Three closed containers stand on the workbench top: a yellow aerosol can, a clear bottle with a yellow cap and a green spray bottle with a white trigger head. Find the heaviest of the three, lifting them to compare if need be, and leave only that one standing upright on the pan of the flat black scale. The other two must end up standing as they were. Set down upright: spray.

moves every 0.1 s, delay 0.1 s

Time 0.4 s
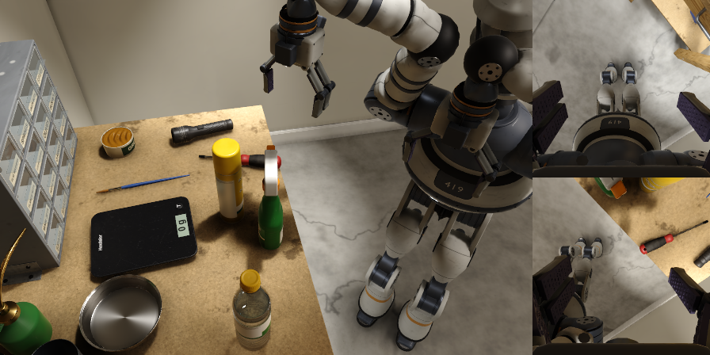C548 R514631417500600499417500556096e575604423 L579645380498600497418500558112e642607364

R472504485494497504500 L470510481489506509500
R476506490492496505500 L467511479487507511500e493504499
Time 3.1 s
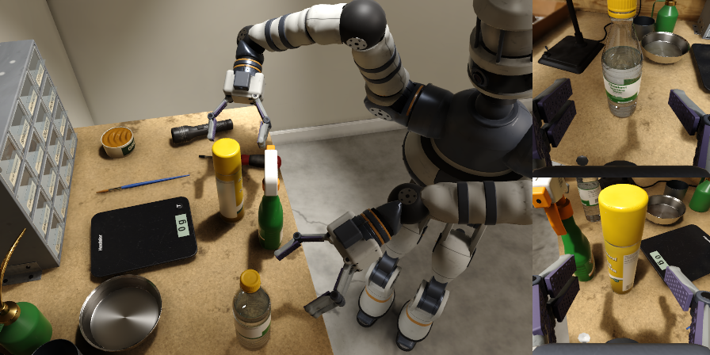C548 R485660420486550414401500517097e546604437 L513667339418541460457500590104e626628353

R499505492e498506489 L492504497
R498510484e496512479 L484508493
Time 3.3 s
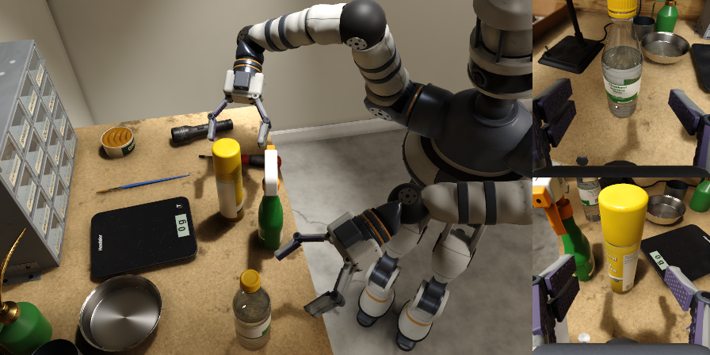C548 R485660420485550414401500517097e546604437 L513667339418541460457500590104e626628353

R496515475e497514476 L477513488
R495517471e499512480 L474513487
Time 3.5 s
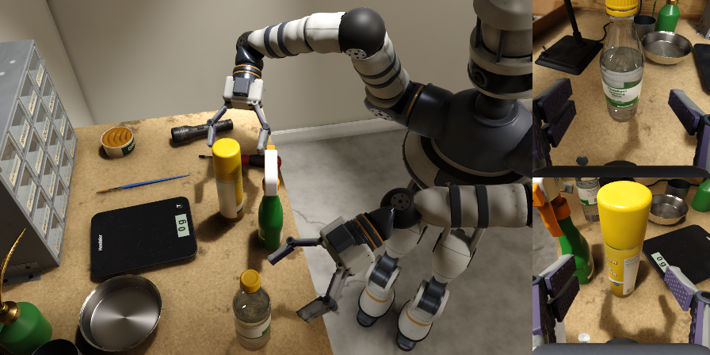C548 R484664415486550415401500517097e545607431 L508669337418541460456500590104e621632354

R496517471e499510484 L474513488
R497515474e500509486 L476512489
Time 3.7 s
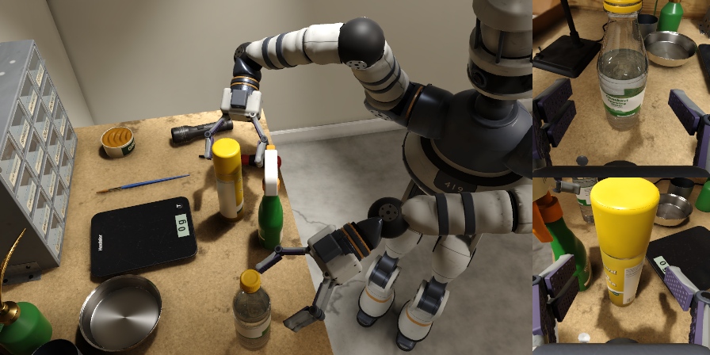C548 R484668409486550415401500516097e545610427 L503672334418541460457500590104e616637356

R497512478 L479509490
R497511482500500500473 L483509492500500501468
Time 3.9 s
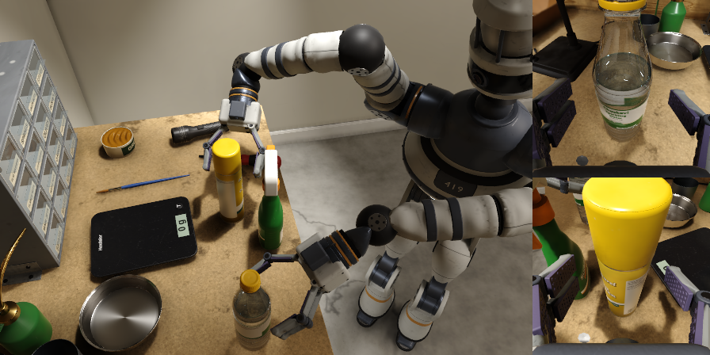C548 R483670404486550415401500516097e545611425 L498675332418541461457500590104e612642358

R498507487 L487505494
R499505491 L491504496
